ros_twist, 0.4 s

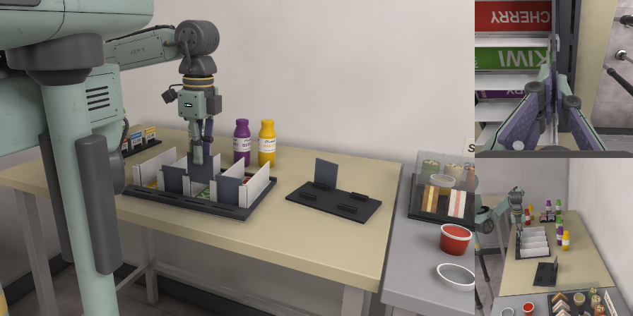R 472 -72 967, 0 1 -100, -100 -4 0, 3. Base. Camera -177 -479 1241, 84 41 -34, 44 -90 1

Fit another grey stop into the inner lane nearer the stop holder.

twist: {linear: {x: -0.001, y: 0.000, z: -0.084}, angular: {x: 0.00, y: 0.00, z: 0.00}}
gripper: {position: 0.000}
cmd_vel: {linear: {x: 0.000, y: 0.000}, angular: {z: 0.000}}
